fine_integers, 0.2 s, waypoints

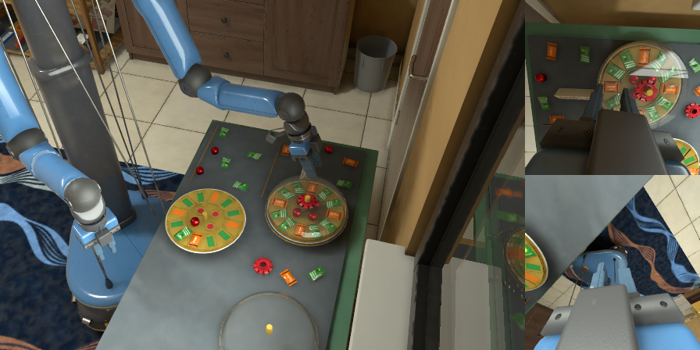R 461 -180 121, 0 0 -100, 5 -100 0, 23. L 591 413 144, 29 20 -93, 47 -88 -4, 34. Base. Camera 1272 -319 1211, -52 42 -74, 62 78 0
46051,-18010,12094,-31396,-741,76,2305,59138,41293,14351,-28830,-7159,-5096,3358,0,0,0

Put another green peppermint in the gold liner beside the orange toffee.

46045,-17998,12098,-31402,-742,81,2305,60650,46975,12847,-28348,-7911,-5945,3358,-3,-4,0
